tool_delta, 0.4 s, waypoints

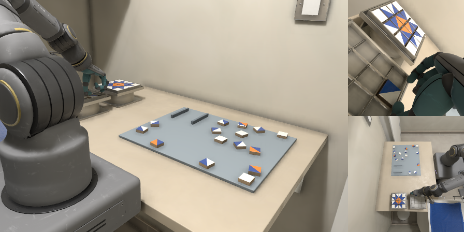R -248 275 878, 0 100 0, 65 0 76, 21, tips 14 16 91, 14 63 91, 5 36 62. Base. Camera 346, 1 36 93, 100 -3 0

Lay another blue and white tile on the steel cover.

R369545490500500557501t500500500i500500500m500500500 B500500500
